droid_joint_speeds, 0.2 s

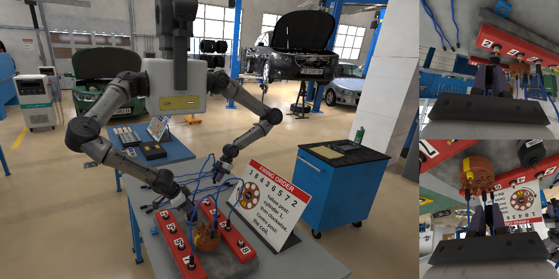R joints 69 34 -113 96 83 -24 -24, 462 -68 245, 6 59 -81, -99 11 1, 17. L joints 32 59 -100 125 10 -31 25, 231 160 201, 20 -56 -81, 94 34 0, 17. Torso joints 681. Base. Camera 1182 -300 849, -85 37 -37, 38 92 4

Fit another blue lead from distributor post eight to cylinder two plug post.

[-0.30, -0.33, 0.43, -0.89, 1.04, -0.09, -1.23, 1.00, -0.17, -0.35, 0.24, -0.36, -0.15, 0.13, 0.22, 1.00, 0.000, 0.000, 0.000, 0.00]
